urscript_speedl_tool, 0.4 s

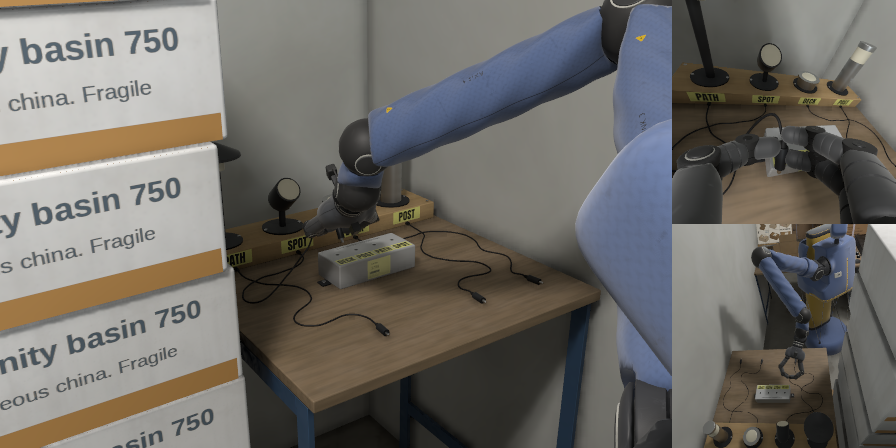R -8 525 1335, -14 56 82, 94 -20 29, 2, tips 0 -15 158, 15 6 160, -15 12 160. Base. Camera 671, -1 37 93, 100 2 0

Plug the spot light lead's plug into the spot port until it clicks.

speedl(in_tool([0.106, 0.089, 0.161, -0.24, 0.61, 0.19]), a=5)
rq_move(255)
set_thumb([0.000, 0.000, 0.000])
set_index([0.000, 0.000, 0.000])
set_middle([0.000, 0.000, 0.000])
set_base([0.000, 0.000, 0.000])
